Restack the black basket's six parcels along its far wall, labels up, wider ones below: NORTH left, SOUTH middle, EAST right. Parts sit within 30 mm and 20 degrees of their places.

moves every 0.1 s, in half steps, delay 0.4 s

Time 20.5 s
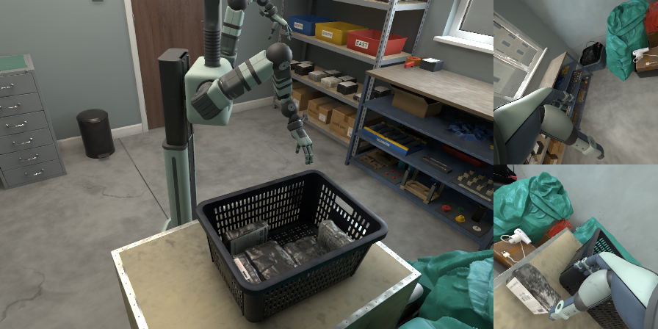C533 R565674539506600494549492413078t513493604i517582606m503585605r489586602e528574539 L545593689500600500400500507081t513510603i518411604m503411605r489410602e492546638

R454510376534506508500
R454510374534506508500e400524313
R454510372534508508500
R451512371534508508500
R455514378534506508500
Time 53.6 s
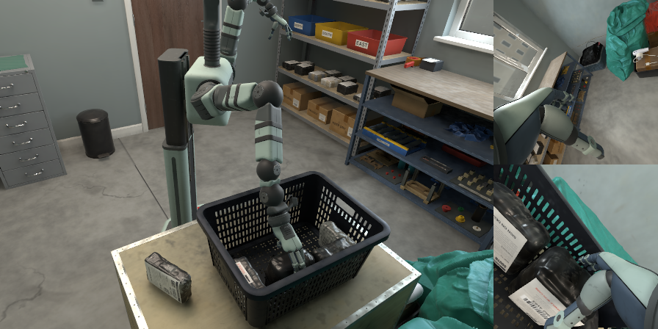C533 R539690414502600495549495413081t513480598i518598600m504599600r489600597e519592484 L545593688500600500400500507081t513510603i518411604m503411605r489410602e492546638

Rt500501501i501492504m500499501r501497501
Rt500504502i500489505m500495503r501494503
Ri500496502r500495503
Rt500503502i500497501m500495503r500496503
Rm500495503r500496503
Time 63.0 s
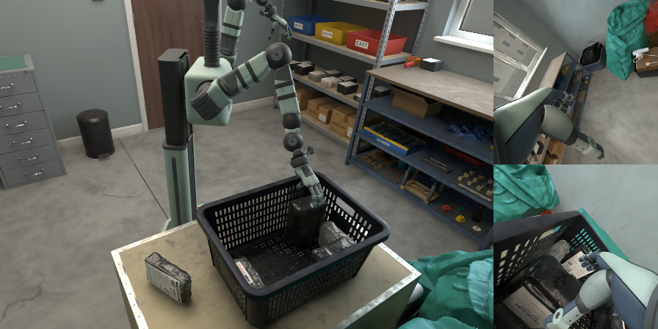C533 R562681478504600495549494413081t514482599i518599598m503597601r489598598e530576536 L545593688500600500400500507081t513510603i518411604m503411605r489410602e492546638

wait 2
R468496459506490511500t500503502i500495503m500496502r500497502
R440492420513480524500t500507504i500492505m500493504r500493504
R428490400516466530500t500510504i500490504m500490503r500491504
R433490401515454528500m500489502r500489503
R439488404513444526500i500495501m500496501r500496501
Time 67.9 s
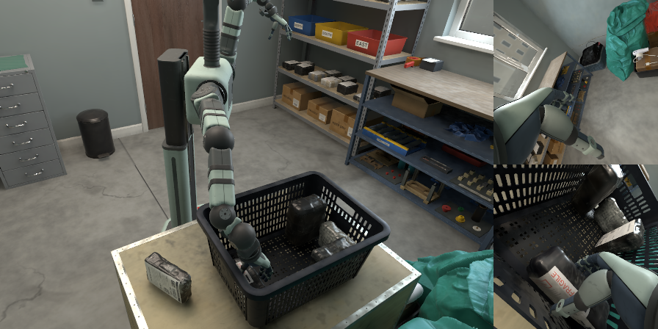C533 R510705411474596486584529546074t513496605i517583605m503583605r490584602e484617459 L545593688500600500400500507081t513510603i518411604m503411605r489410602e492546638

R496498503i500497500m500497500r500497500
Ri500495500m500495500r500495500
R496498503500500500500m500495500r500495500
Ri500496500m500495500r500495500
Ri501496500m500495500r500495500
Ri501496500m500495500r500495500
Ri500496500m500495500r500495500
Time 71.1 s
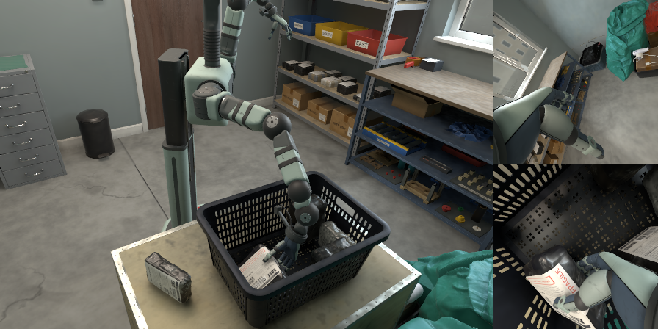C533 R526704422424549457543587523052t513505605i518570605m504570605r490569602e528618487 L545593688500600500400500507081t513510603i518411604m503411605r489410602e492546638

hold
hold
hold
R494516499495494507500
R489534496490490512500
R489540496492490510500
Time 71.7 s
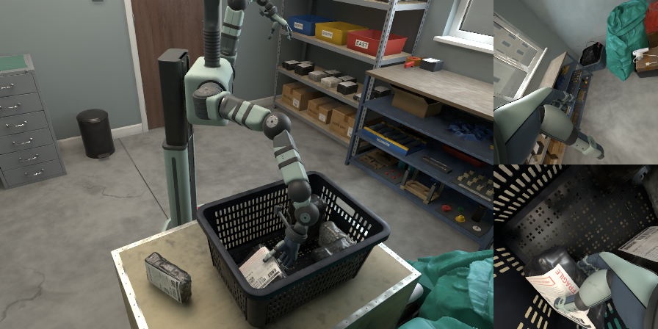C533 R526704422424549457543587524052t513505605i518570605m504570605r490569602e528617487 L545593688500600500400500507081t513510603i518411604m503411605r489410602e492546638

R494528499
R496514501
R498502502498500500500
hold
hold
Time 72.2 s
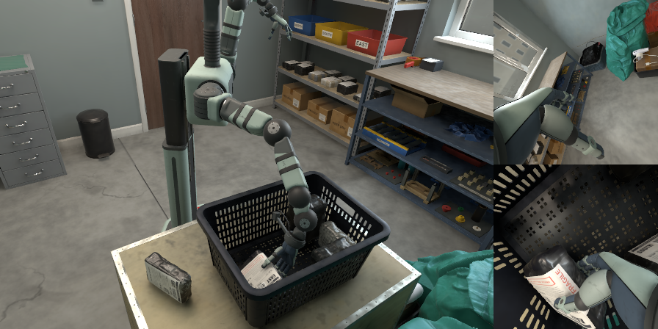C533 R524710421424543451537590522052t512505605i518570605m504570605r490569602e529624488 L545593688500600500400500507081t513510603i518411604m503411605r489410602e492546638

R496502501t500517499i499488499m500493499r500496500
R496506501502500498500t500506500i500496500m500498500r500499500
R491512498505500493500t500500501i500501500m500501500r500501500
R487516494508500486500t500500501
R484516491509500484500i500501500m500501500r500501500
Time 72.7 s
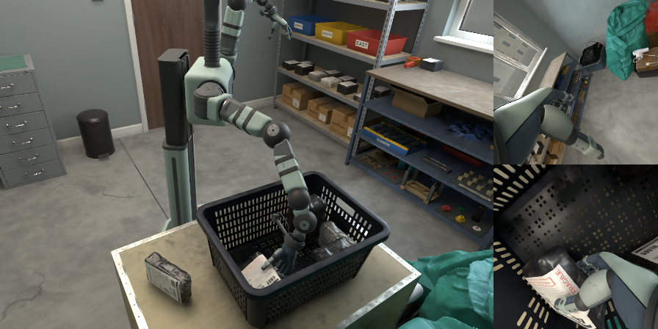C533 R524712421424542450536591521052t512505605i518570605m504570605r490569602e529626488 L545593688500600500400500507081t513510603i518411604m503411605r489410602e492546638

R487514494509500482500t500499500i500501500m500501500r500501500
R496512501509500482500t500497500i500503500m500503500r500503500
R507508507509500482500t501492500i500509500m500510500r500509500
R518504511511502482500t501487498i500516499m500513500r500515500
R521502514511504484500t501487496i500516497m500513500r500514500
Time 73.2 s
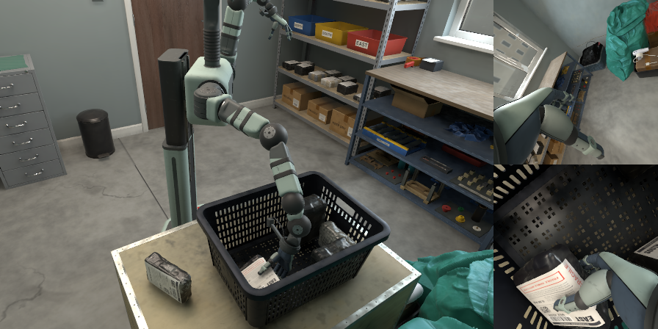C533 R522715420428550452543587525055t511503606i518571605m504571605r490571602e526626485 L545593688500600500400500507081t513510603i518411604m503411605r489410602e492546638

R517500513510506488500t501490496i499513495m500510499r500508499
R510496508511508492500t500495498i499505499m500506499r500505499
R494494499t500499500i500499501
R482496493504504499500t500501501m500501500
R482498493t500502501m500499500
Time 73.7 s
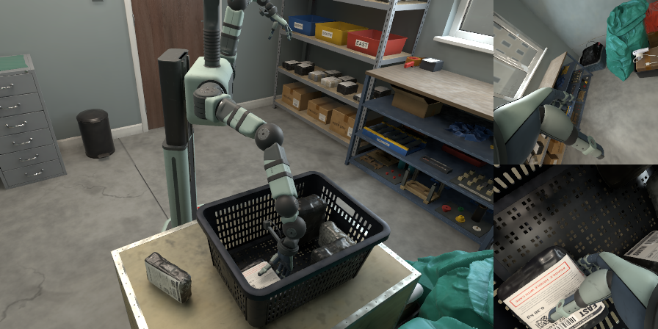C533 R525719421435564458555577532081t512491604i518588604m504586606r490587602e522624480 L545593688500600500400500507081t513510603i518411604m503411605r489410602e492546638

R485498495i500498501
Ri500498501
Ri500498501
Rm500497501
Ri500498501
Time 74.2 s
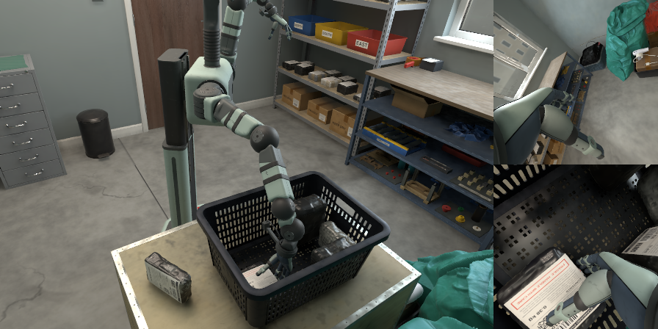C533 R524719421436568465559573534081t513488603i518592603m504592604r490592601e519624477 L545593688500600500400500507081t513510603i518411604m503411605r489410602e492546638

R498494502t500502501m500499500r500499501
R505468505t500505502r500495501
R512436508
R516414507495506495500t500505501r500495500
R515406505490516490500t500504501i500496501m500498501r500496500
R516408499486528480500t500512502i500492502m500495501
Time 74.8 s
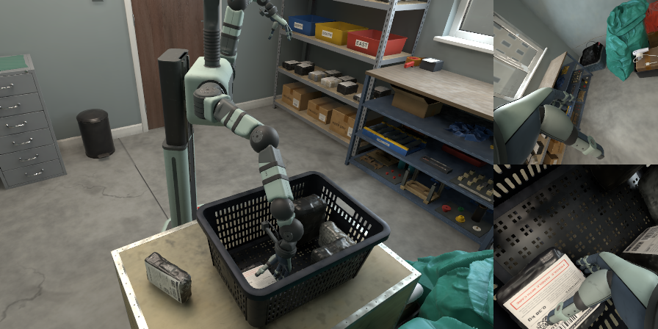C533 R524718421436568465559573534081t512489603i518591604m504592605r490592601e519624477 L545593688500600500400500507081t513510603i518411604m503411605r489410602e492546638

R518416497483538475500t500501500i500499501m500498501
R519428494478548468500t500498499i500498500m500496500
R523436494475552464500t500498499i500499500m500499500
R526440495473556462500t500512501i500492501m500496500
R529442501475556462500t500498500i500500499m500498500
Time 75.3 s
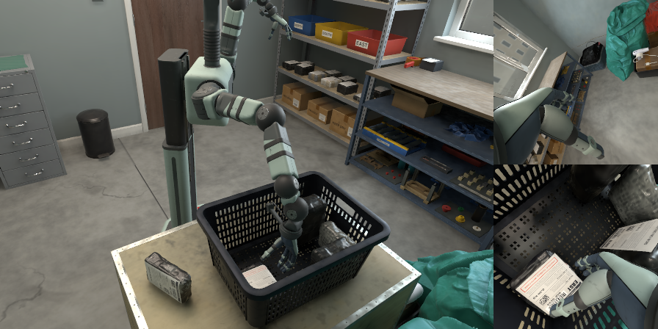C533 R528699422438571467568570523077t513497605i518585605m504589605r490584602e522605481 L545593688500600500400500507081t513510603i518411604m503411605r489410602e492546638

R534448510481558463500i500502499m500498500
R543454522487558464500t500493499m500499500
R555464534493560465500
R567474542499560464500
R576484539500558459500
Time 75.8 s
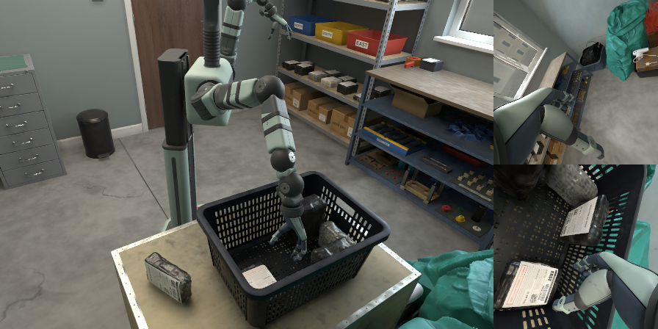C533 R534683421450583478586544473067t513503606i518579606m504584605r490584602e520587488 L545593688500600500400500507081t513510603i518411604m503411605r489410602e492546638

R584492527498554456500
R585504510493548454500
R583516497490542457500
R564524492489530465500
R544528494492520477500
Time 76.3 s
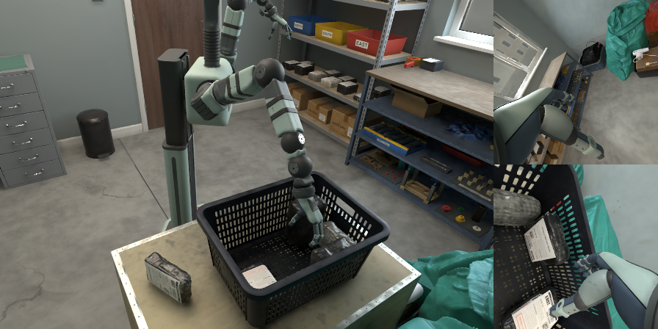C533 R551676429472596494569516429075t513496605i518583605m504584605r490584602e520578496 L545593688500600500400500507081t513510603i518411604m503411605r489410602e492546638

R520526496495510487500
R506520499
R498512500
hold
hold
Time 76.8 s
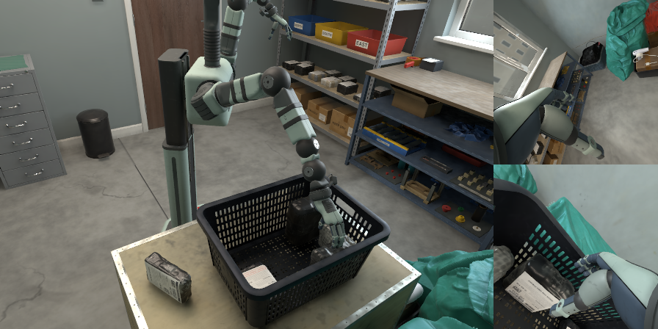C533 R569679430501600492544492411075t513496605i518583605m504584605r490584602e526585497 L545593688500600500400500507081t513510603i518411604m503411605r489410602e492546638

hold
R502514502500494500500
R505530503500488500500
R505538503500488500500
R504536501500492498500
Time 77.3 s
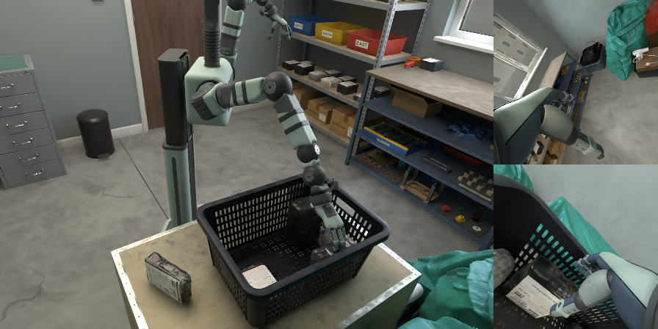C533 R571683429505599491541490410075t513496605i518583605m504584605r490584602e527588496 L545593688500600500400500507081t513510603i518411604m503411605r489410602e492546638

R502534502500494498500
R500532502
R500532502
R500530500
R498520498
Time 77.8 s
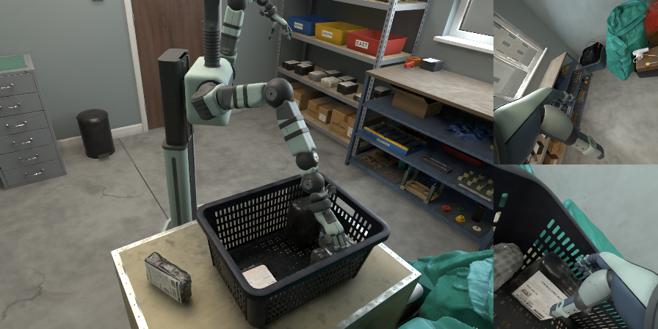C533 R572690429505599491548490413075t513496605i518583605m504584605r490584602e528593494 L545593688500600500400500507081t513510603i518411604m503411605r489410602e492546638

Ri500499501
Rm499504500
Rm499504499
Rm499505499
Ri500500501m500502499r500499500
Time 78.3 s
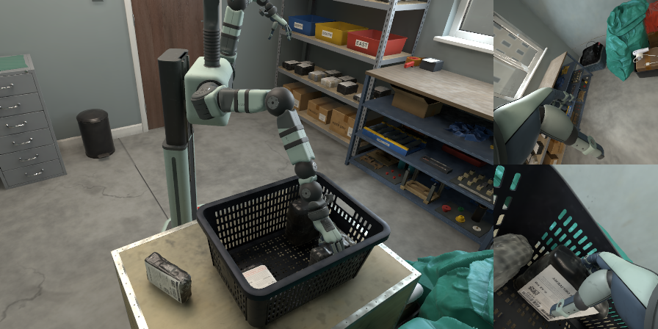C533 R573697430506599491549489413074t513496605i518584605m504581606r490584602e529600493 L545593688500600500400500507081t513510603i518411604m503411605r489410602e492546638

Rt500504500m500497500r500496500
Ri500501500m500495500r500495500
Rt500504500i500501500m500495500r500495500
Rt500503500i500502500m500495500r500495500
R498498502t500503500m500495500r500495500
Rt500503500i500502499m500495500r500495500
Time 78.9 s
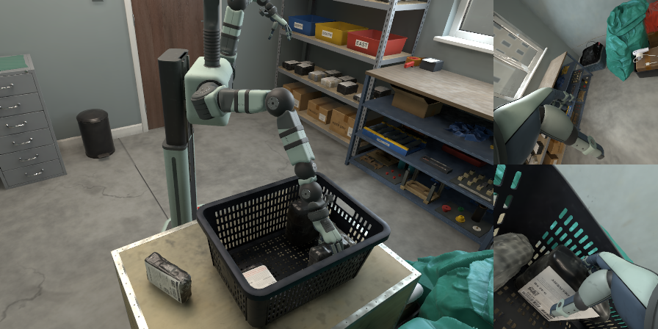C533 R573698430506599491549489413073t513497605i518584606m503580605r490582602e529600493 L545593688500600500400500507081t513510603i518411604m503411605r489410602e492546638

Rt500503500m500495500r500495500
Rt500503500m500495500r500495500
Rt500503500m500501500r500495500
Rt500502500i500502499m500499500r500502500
Rt500513500i500496501m500496499r500504500
